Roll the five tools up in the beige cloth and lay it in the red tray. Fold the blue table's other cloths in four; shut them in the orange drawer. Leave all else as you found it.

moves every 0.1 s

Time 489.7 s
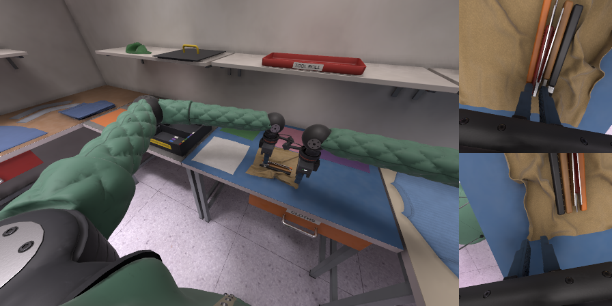C541 R572628355500600500544500590019e672560279 L546634390500600500458500409013e421564389

hold
hold
hold
L499492499500500500503
L497486499500500500504
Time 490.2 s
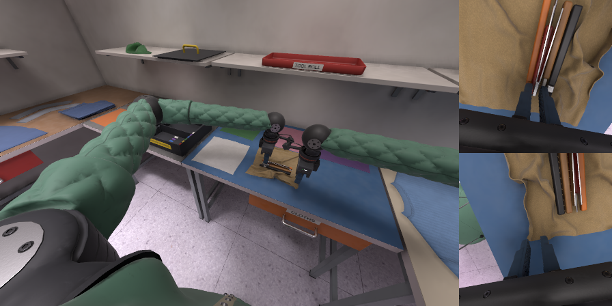C541 R572628355500600500544500590019e672560278 L546633389500600500458500409013e420564388

L490485495
L482489490
L477494486500501500500e482497496
L475497484500501500503
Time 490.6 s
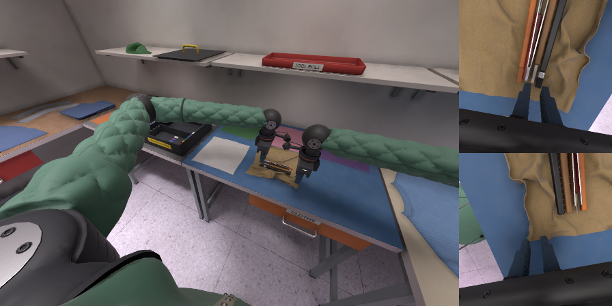C541 R572628355500600500544500590019e672560279 L539629386500600500458500409017e414562387

L475498483
L474500483
L476499484500501500500
L478499485
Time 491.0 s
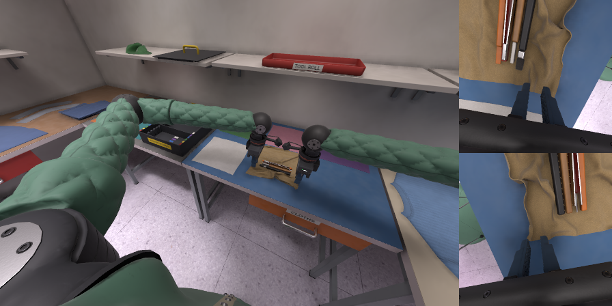C541 R572628355500600500544500590019e672561279 L529629380501600500457500410020e403562384

L483499488
L490499492500500501503
L495499495
hold
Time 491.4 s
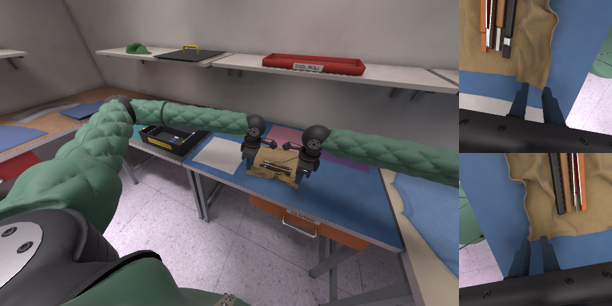C541 R573628355500600500544500590019e672561279 L524629376500600500457500410023e399562383

hold
hold
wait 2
R500501498501500500500 L499501498501500499500
R499505496502500499500 L499504497502500499497
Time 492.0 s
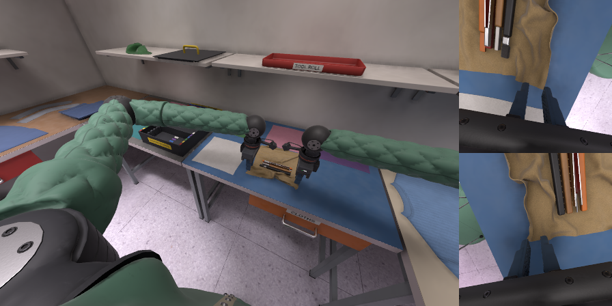C541 R572629355500600501543499590019e672561278 L524630376501600501457501410023e398562382

R499508495503500499500 L499506495503500499500
R499510495503500499500 L499508493503500498500
R499511495503500498500 L499509494503500498500
R499511496503500498500 L499509496503500499500e501504500
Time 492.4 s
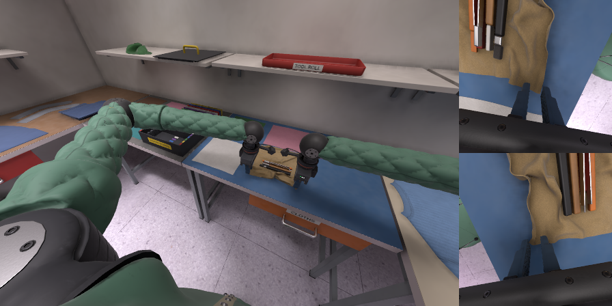C541 R572634353503600505543494590019e672563278 L523634374503600505457506410020e397564382

R499510497 L499509497e503503501
R500510498 L500509498
R500508498 L500507498
R500504499 L500503499
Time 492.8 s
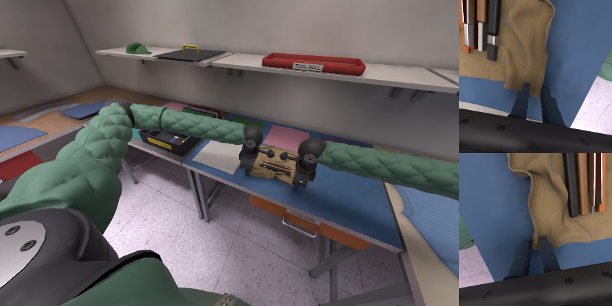C541 R572637353503600506543493590019e672565278 L523638374503600506457507410020e397565382

R500501499
hold
hold
R501500500500500500497 L500501500500500500496
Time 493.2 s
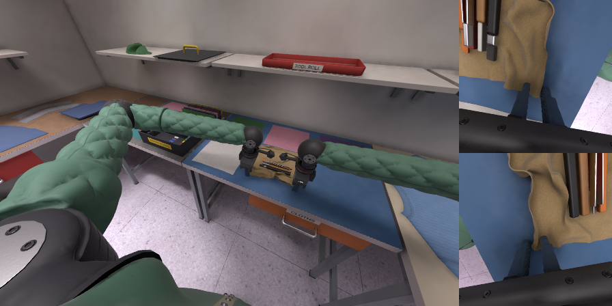C541 R572638353503600506543493590019e672566278 L523638374503600506457507410020e397565382

R501500501500500500505 L501501500500500500492
R501500502 L501501501
R501500502501500500496 L502500502500500500496
R501500502
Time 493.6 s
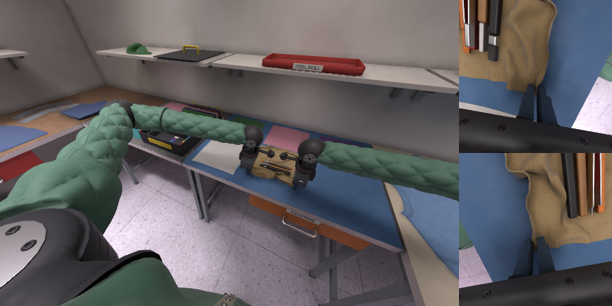C541 R572638354503600506543493590010e672566278 L524638375503600506457506410007e398566382

R501500501501500500497 L501500501501500500497
R502500502 L501500502
R502500502500500500497
L501501501
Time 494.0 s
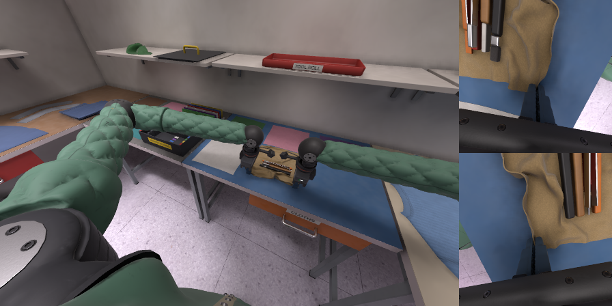C541 R572637355503600506543493590002e672566278 L524638375503600506457507410002e398566382

R502502502 L501501502
hold
hold
R501503499500500500505 L501500500
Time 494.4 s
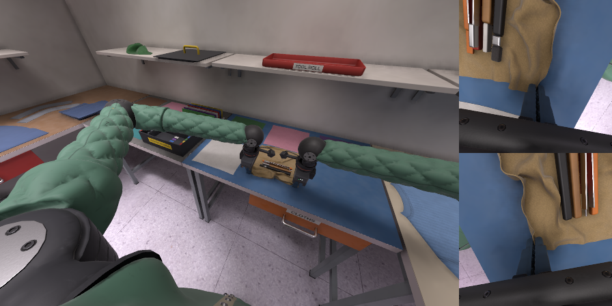C541 R573637355503600506543493590002e672566279 L524638376503600506457507410002e398566382

R501502498
hold
hold
hold
R503496498 L501496501
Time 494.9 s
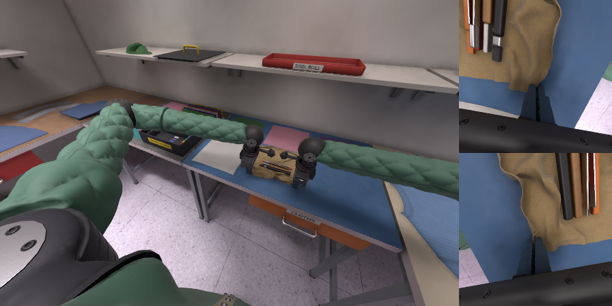C541 R573638355503600506543493590002e672566278 L524638376503600506457507410002e398565382

R506492498 L502492502
R509487498 L502486504
R509485499e503491496 L502483505499500500500
R508484502498500501500 L504482507498500501500
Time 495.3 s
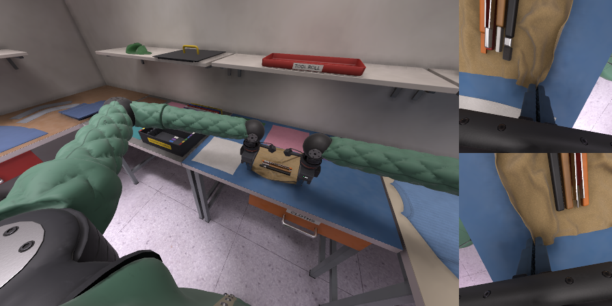C541 R576633355503600506543494590002e674563276 L525633378503600505457506410002e398564382

R507484506496500501500 L505483509496500502500
R507485509496500502500 L506485510496500502500
R507486511496500502500 L506486511496500502500
R507488511494500503500 L506489511494500503500
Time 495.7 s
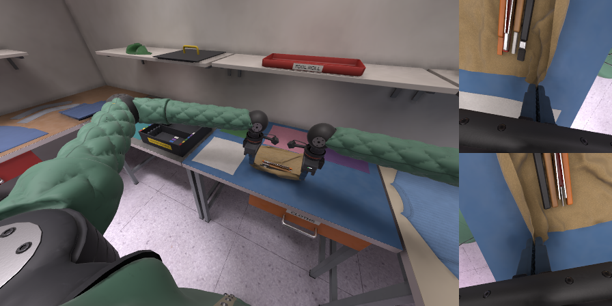C541 R579628359500600499543501590002e673560276 L527627383500600499457499410002e401561383

R507490512493500504500 L506490512493500503500
R507493512493500503500 L507492512494500503500
R506494511494500503500 L506493511494500503500
R504494508495500502500 L504495508495500503500
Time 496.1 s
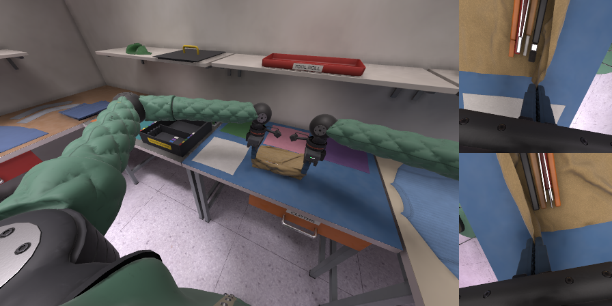C541 R581625364495599489543512590002e672560279 L529625388495599489457488411002e406560385

R503495505497500501500 L503496505497500502500
R501497501499500501500
hold
hold
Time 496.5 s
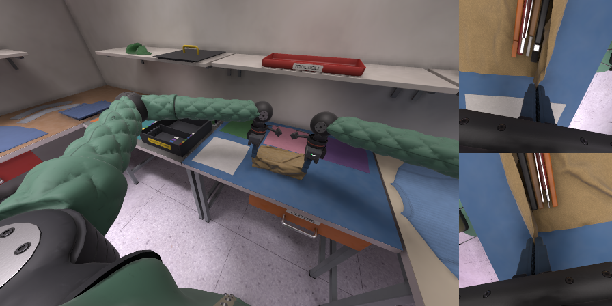C541 R582624365494599488543514589002e671560279 L530624389494599488457486411002e408560386

hold
L500499500
hold
hold
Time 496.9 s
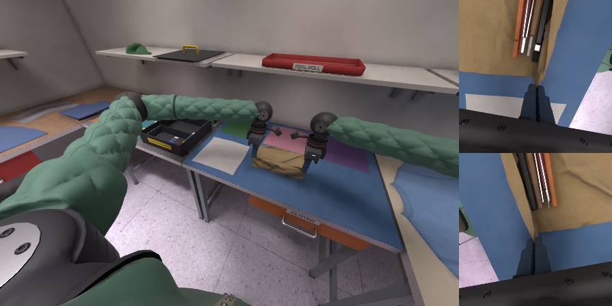C541 R582624365494599488543514589002e671560279 L530624389494599488457486411002e408560386

L500499500
hold
hold
hold
hold
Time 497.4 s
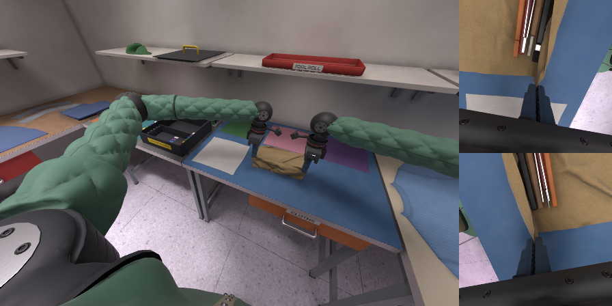C541 R582624365494599488543514589002e671560279 L530624389494599488457486411002e408560386

R502500503498500501500 L502499503498500501500
R504501507496500502500 L504500508495500502500e514501504
R506502512493500503500e491505513 L505501513493500503500
R508503514492500504500e489505515 L506502516492500504500
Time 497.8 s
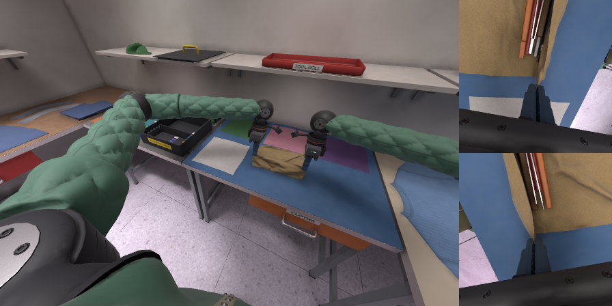C541 R584626369490598480542522588002e670561282 L532625393491598480458478412002e411560387

R507505514491500504500 L507505516491500505500
R506508513491500504500 L507508515490500505500
R506510512490500505500 L506510513490500505500
R505511510489500505500 L505511512490500505500
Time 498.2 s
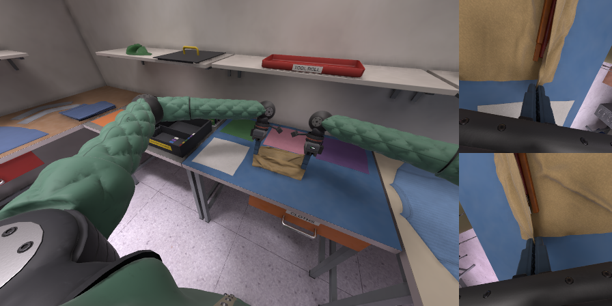C541 R586631375483593466540538584002e665565287 L534630400484593466460462417002e420563388

R503512507490500505500 L504513508491500505500
R502512504492500504500 L503513505492500504500
R501510502494500503500 L502510502494500503500
R501506501496500502500 L501507501496500502500
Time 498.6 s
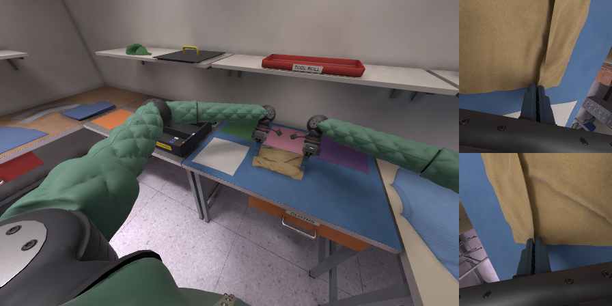C541 R587636377479587456538549579002e661570291 L535636402479587456462451421002e426568389

hold
L500500499
R499499499
hold
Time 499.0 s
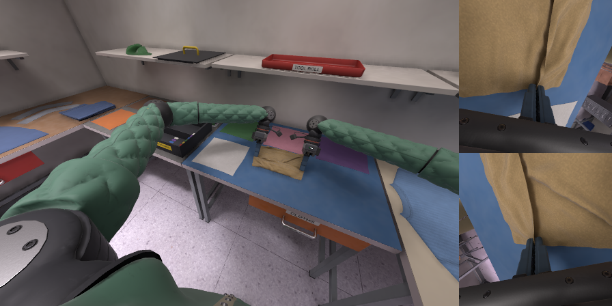C541 R587636377478587455538550578002e661571292 L535636402479587455462450422002e427569389

R500499499
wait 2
L500498498
hold
L500498499
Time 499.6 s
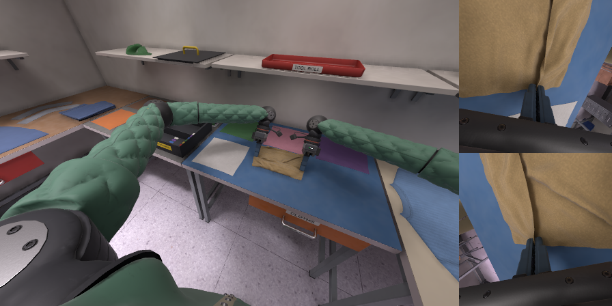C541 R587636377478587455538550578002e661571292 L535636402479587455462450422002e427569389

hold
hold
R499498498499500500510 L500498498500500500507
R499497497499500500512 L499497497500500500512
R499497496500500500500 L498496496
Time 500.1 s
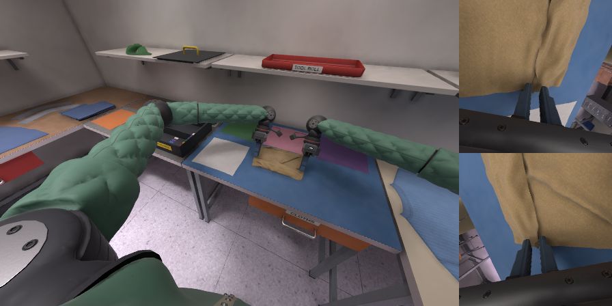C541 R587636376478586455538550578014e661571292 L535636402479587455462450422014e427569389

R499496497 L499496497
R500492500 L501492500
R502488504 L502488503
R504486509503500499500 L504486508503500499500
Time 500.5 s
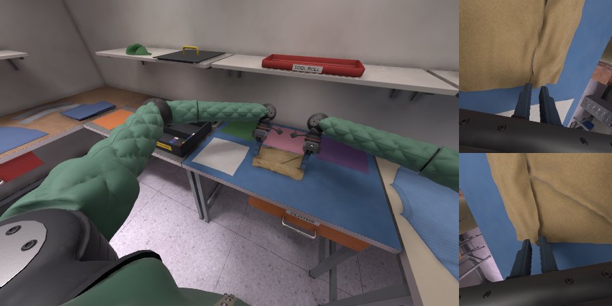C541 R587633377478587455538550578014e661570292 L536633403479587456462451422014e427568389

R505487513507500497504 L506487512506500497504
R507490517510500495500 L508490514510500495500
R507493519512500494506 L508493515512500494506
R507495520513500494500e496492506 L509495516513500494500e504494501
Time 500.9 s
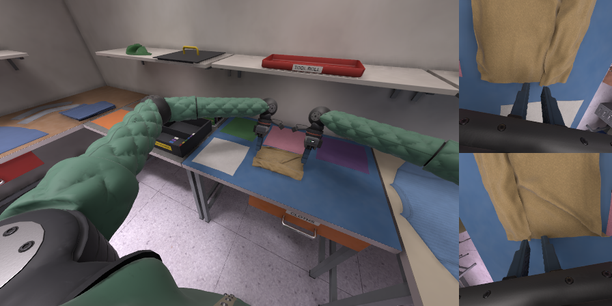C541 R590630385485594469541535584020e661566292 L539630409485594469459465416020e426565389

R508496521513500494500 L510496518513500494500
R510498522512500494500 L511498520512500494500
R510502523511500494500 L511501522511500495500
R510502523510500495500 L511502522510500496500
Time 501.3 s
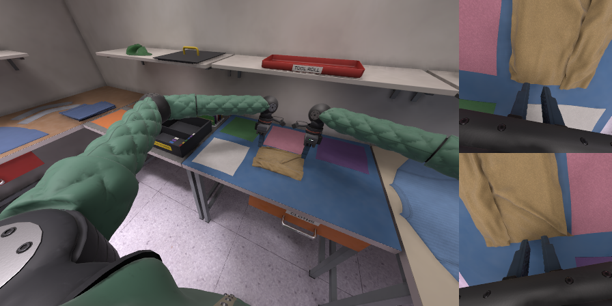C541 R594630395493599485543517589020e661563293 L544630418493599485457483411020e426563389

R509502521509500496500 L511502520509500496500
R507501516507500497500 L508501515507500496500
R504500510505500498500e494501507 L505500510505500497500
R502499504 L502499504e508501501
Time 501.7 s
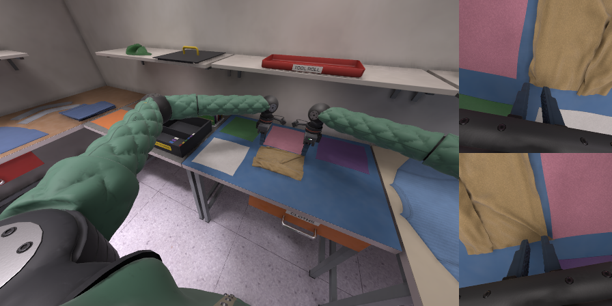C541 R597631401497600493543508590020e660563294 L547631424497600493456493410020e427563389

hold
hold
hold
R500502500 L501502499
R501506501 L502506499
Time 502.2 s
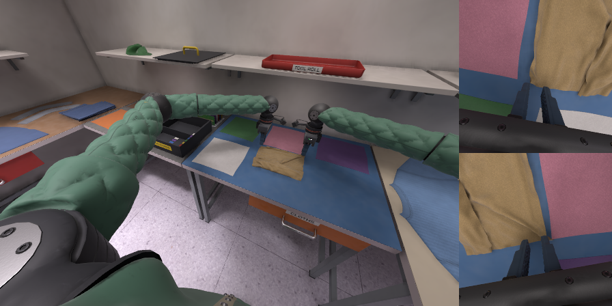C541 R597632402497600493543507590020e659563294 L547632424497600494456493410020e428562389

R501510501 L503510499
R501512502 L503512499
R500512501 L502513499
R500511500 L500511499
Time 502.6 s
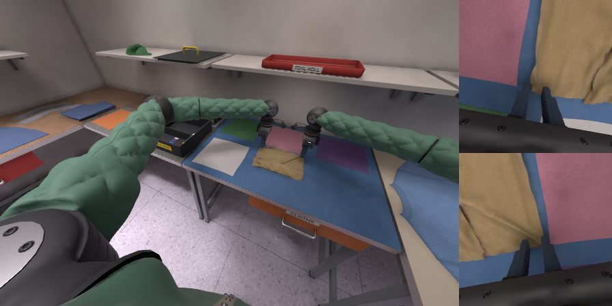C541 R597637403497600493543508590020e658565295 L548637424497600493456493410020e429565389

R500508499 L500508499
R500505499 L500505499
hold
R500502499
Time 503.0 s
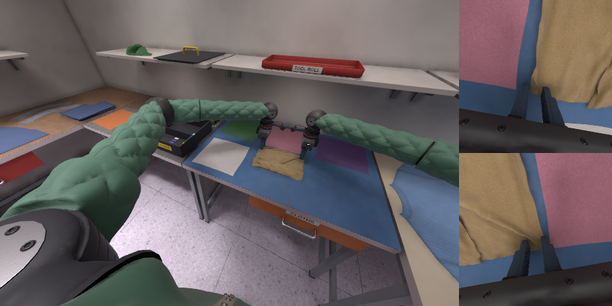C541 R597639403497600494543507590021e658567296 L548639425497600494457493410021e430567390

L500502499500500500497
L500501499500500500490
L500501499500500501490
L500501499500500501509
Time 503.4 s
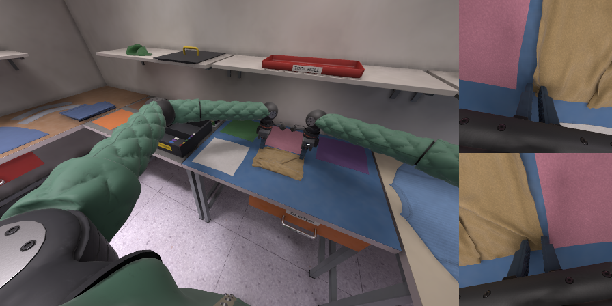C541 R597639403497600494543507590020e658567296 L548639425497600494457493410011e430567390

hold
hold
R500502498500500500496 L500501498500500500496
R499502497 L499501497500500500490
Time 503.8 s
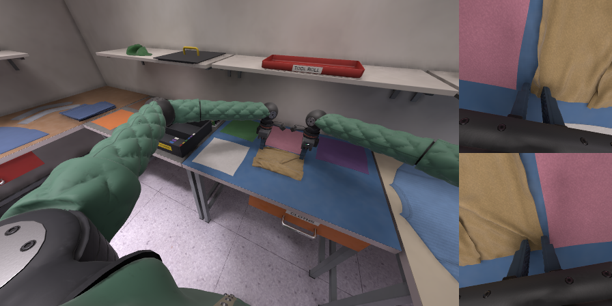C541 R597639403497600494543507590017e658567296 L548640425497600494457493410017e430567390

R499502496 L499501496500500500490
R498502495500500501496 L499501496500500500497
R498502495 L499501496
R498502495499500500496 L498501495499500500496
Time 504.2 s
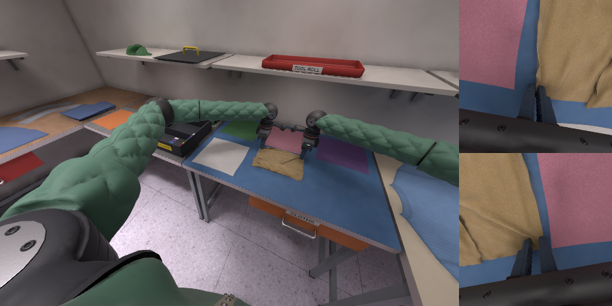C541 R597639402497600494543506590010e659567295 L548640424497600494457494410004e429567389

R498502496499500500500
R498502496499500501497 L499501497
R498502495 L499501496
R498502495500500500497 L498501496
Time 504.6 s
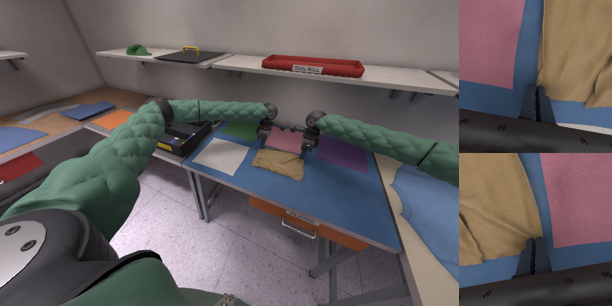C541 R597639401497600494543507590002e659567295 L547640423497600494457493410004e429567389

R499502496500500500500 L498501496
L499501497
hold
hold
R499497496500500500505 L498496497
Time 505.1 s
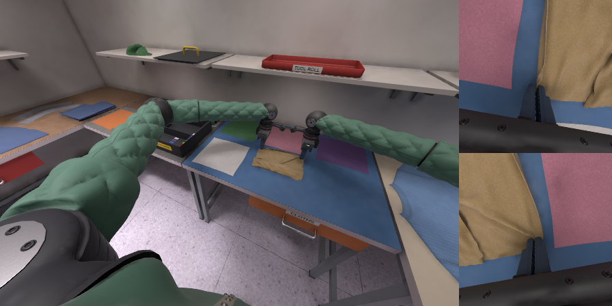C541 R597639401497600494543506590002e659567294 L547640423498600494457493410004e428567389

R499491494 L497490496501500500500
R499484493501500500500e501494500 L496483495502500499500e499493501
R499478491502500499500 L495478493502500499500
R498479490503500498500 L495479492503500499500
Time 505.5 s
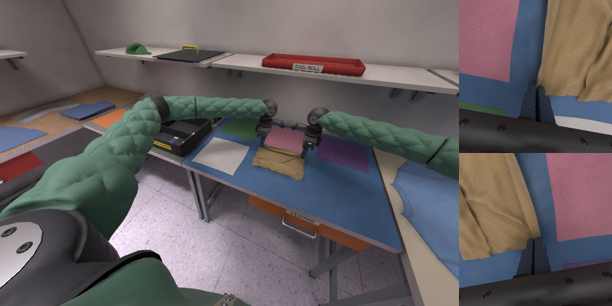C541 R596633399498600496543505590002e661563292 L546633421498600496456496410004e425562389

R498482490503500498500 L495482492503500499500
R498488492502500499500 L495487494503500499500
R499492494502500499500 L497491495502500499500
R500496496 L498495497
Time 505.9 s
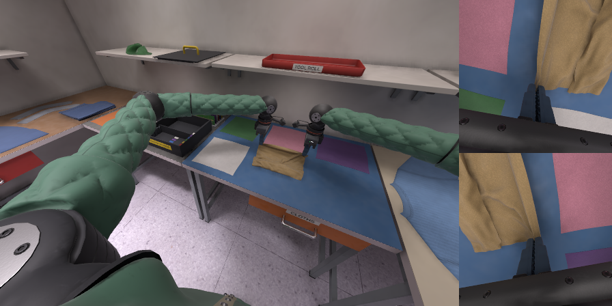C541 R595628396500600500543500590002e664560290 L544628419500600500456500410003e421560389

hold
hold
R501499499
R501498498 L499498499
R499494495501500499500 L498494495501500500500
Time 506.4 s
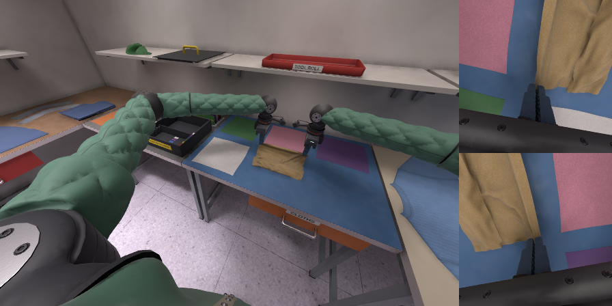C541 R595627395500600500543500590002e664560289 L544627418501600500456500410003e421560388

R497489491502500499500 L496489491503500499500
R495483486504500498500 L493483487504500498500
R493479482505500498500 L492480484505500498500
R493480479505500497500e506491492 L491480481506500498500
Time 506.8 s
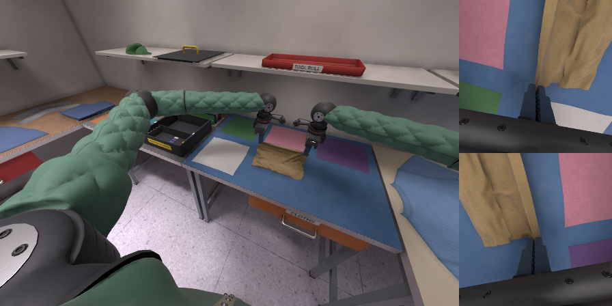C541 R593621390502600506543494590002e667557286 L542621414503600505456506410003e415558387

R492485478505500497500e506492492 L490484479506500498500
R491489477506500497500 L489489477506500497500e486497496
R490492474506500497500e507500490 L488494475506500497500e485499496
R489493474506500496500e506502491 L489493475506500497500
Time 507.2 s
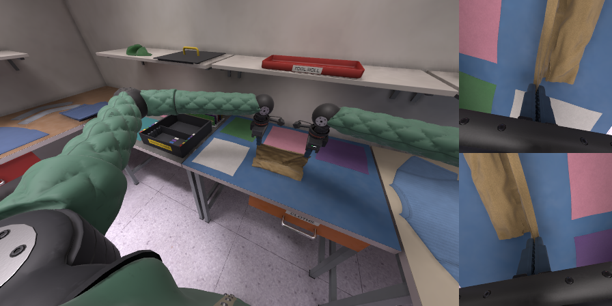C541 R589617381506599514543484589002e671553281 L537617405508599514457516411003e408555386

R489500473506500496500e505506492 L488499474506500497500e486505496
R490500476507500496500 L489500476507500497500
R490504476507500496500 L489505476508500497500
R490509475508500496500 L489510475508500497500
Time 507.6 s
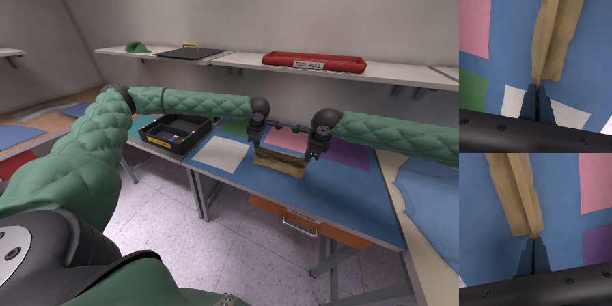C541 R584615371512596524541473587002e673551277 L533615395512596524458527413003e400553383

R491511476508500496500 L490511477508500496500
R492515479508500496500 L491515480508500496500
R493518483509501496500 L492518483509499496500
R494521485509501496500 L493521485509499496500
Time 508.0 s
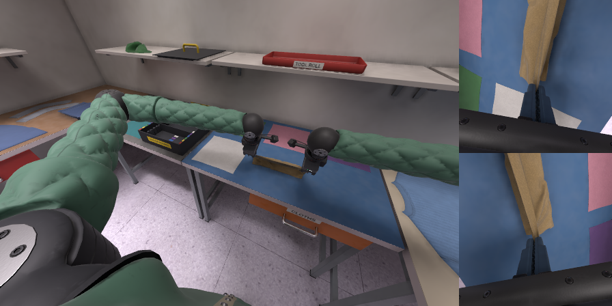C541 R581621363517592536540460583002e675555274 L529621387518592536460540417003e395558381

R495522486509500495500 L494522486509500496500
R496521488509500495500e498515500 L495521489509500496500e497515496
R497520491508500496500e497514501 L497520491508500497500
R498515495506500497500 L498516494506500498500
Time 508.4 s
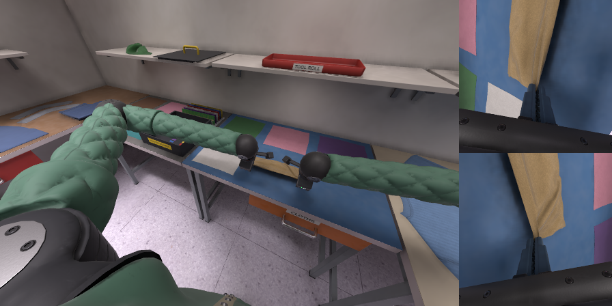C541 R579633359522585547537448577002e675564274 L527633382523585547463552423003e393566380

R499513496504500498500 L498513496504500498500
L499506498503500499500
R501500498501500499500
hold
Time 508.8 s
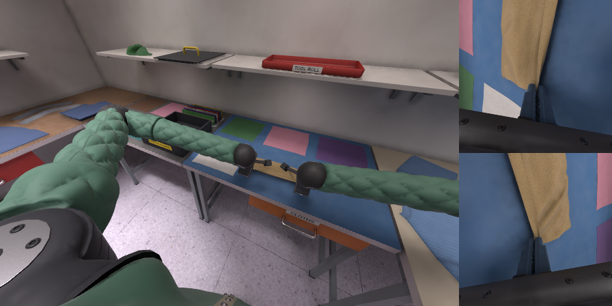C541 R578637358524583550536444575002e675567273 L527637381525583550464556425003e392569379

hold
hold
R501498501500500500510 L500498501500500500506
R501498501500500500512 L501497502500500500511
